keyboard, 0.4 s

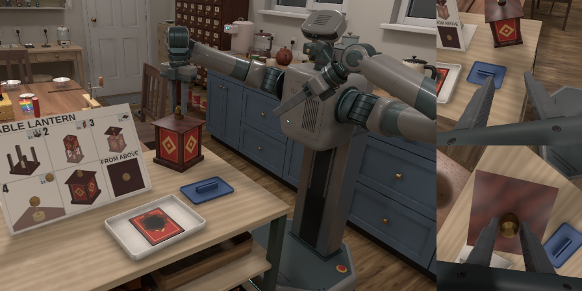R -128 413 1203, 0 100 0, 87 0 -49, 37. L 207 321 978, -60 69 40, 56 -1 83, 50. Base. Camera 626, 2 42 91, 100 -4 0

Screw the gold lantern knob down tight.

R> e26 x15
